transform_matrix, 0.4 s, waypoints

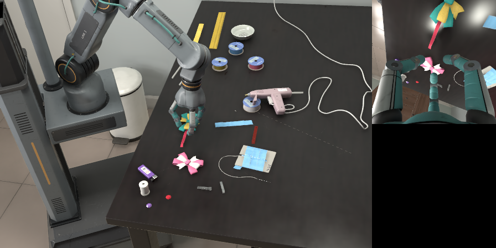R 364 -369 852, -17 -6 -98, 81 -58 -11, 44, tips 0 -30 146, 26 15 147, -26 15 147. Camera 137 -1488 1878, 14 73 -66, 96 -27 -9
matrix: 0.559 0.811 -0.172 0.364 0.816 -0.575 -0.060 -0.369 -0.148 -0.107 -0.983 0.852; gripper: 0.044; thumb: 0.000 -0.030 0.146; index: 0.026 0.015 0.147; middle: -0.026 0.015 0.147

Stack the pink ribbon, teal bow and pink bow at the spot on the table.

matrix: 0.552 0.784 -0.284 0.341 0.834 -0.519 0.188 -0.451 0.000 -0.341 -0.940 0.837; gripper: 0.043; middle: -0.027 0.015 0.147
